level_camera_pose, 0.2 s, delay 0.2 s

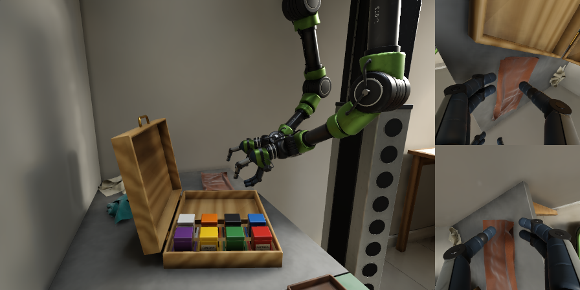R 78 335 1096, -62 72 30, 78 62 12, 38, tips 0 -28 145, 12 27 147, -12 27 147. L 98 334 863, -60 79 11, -79 -57 -21, 38, tips 0 28 146, 12 -27 146, -12 -27 147. Base. Camera 399, 0 22 98, 100 0 0
R520584524438572530578562512038t500500500i500500500m500500500 L525584466440579511421443479038t500500500i500500500m500500500 B500500500

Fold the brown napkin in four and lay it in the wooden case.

R523576524438572530578562512044t500497500i500503500m500503500 L527576466440579511421443480044t500503500i500497500m500497500
